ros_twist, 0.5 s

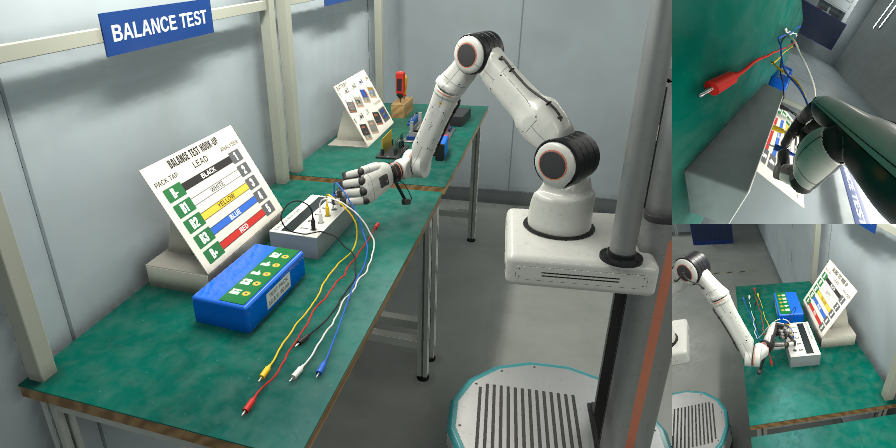R 694 -128 109, 97 10 -20, -9 99 7, 0, tips 24 53 155, 26 78 157, 10 64 89, -14 60 80, -32 59 72. Base. Camera 229 1411 756, 26 -87 -42, -96 -26 -5

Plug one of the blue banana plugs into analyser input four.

twist: {linear: {x: -0.001, y: 0.001, z: -0.012}, angular: {x: 0.00, y: 0.00, z: 0.00}}
gripper: {position: 0.000}
thumb: {thumb_x: 0.000, thumb_y: 0.000, thumb_z: 0.000}
index: {index_x: 0.000, index_y: 0.000, index_z: 0.000}
middle: {middle_x: 0.000, middle_y: 0.000, middle_z: 0.000}
ring: {ring_x: -0.001, ring_y: 0.001, ring_z: -0.002}
little: {little_x: 0.000, little_y: 0.000, little_z: 0.000}
cmd_vel: {linear: {x: 0.000, y: 0.000}, angular: {z: 0.000}}
